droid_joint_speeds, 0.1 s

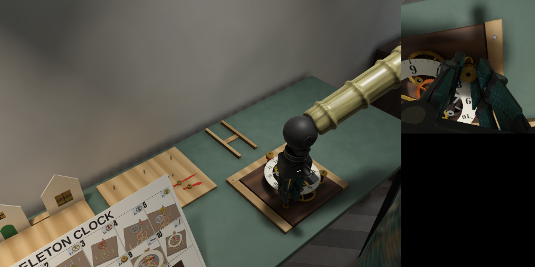R joints 97 53 53 127 -106 -63 99, 540 -217 85, 0 0 -100, 39 92 0, 21. Torso joints 826. Base. Camera 79 381 918, 65 -41 -64, -56 -83 -3

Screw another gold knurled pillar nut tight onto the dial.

[0.00, 0.00, 0.02, 0.00, 0.01, -0.02, 0.83, 0.68, -0.005, 0.000, 0.000, 0.00]
